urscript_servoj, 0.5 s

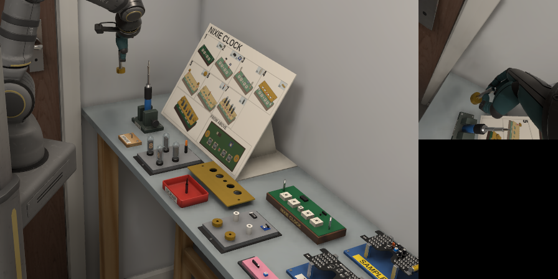R joints 62 6 36 113 38 44 -75, 459 -108 988, 1 1 -100, 91 40 1, 0, tips 14 29 90, 16 46 92, 6 37 56. Torso joints 510. Camera -1169 -741 1659, 87 20 -46, 25 -97 6
servoj([1.0895, 0.1073, 0.6229, 1.9652, 0.6596, 0.7705, -1.3053])
rq_move(255)
set_thumb([0.014, 0.029, 0.090])
set_index([0.016, 0.046, 0.092])
set_middle([0.006, 0.037, 0.056])
set_torso([0.510])

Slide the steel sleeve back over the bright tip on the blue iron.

servoj([1.1256, 0.1984, 0.5373, 1.6622, 0.5578, 0.9896, -1.2004])
set_thumb([0.015, 0.033, 0.089])
set_index([0.017, 0.043, 0.090])
set_middle([0.006, 0.037, 0.057])
